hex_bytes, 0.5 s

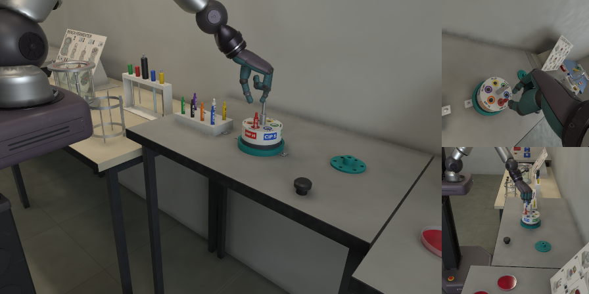R 102 270 865, 5 100 -2, 100 -5 6, 8, tips 15 30 124, 15 63 126, 6 44 67, -10 41 60, -22 41 54. Base. Camera 422, 1 43 90, 100 -2 0

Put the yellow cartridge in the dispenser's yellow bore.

C5960167B8096017E5E5B8008008008008008008018088368017FE81E8067EE834800800800
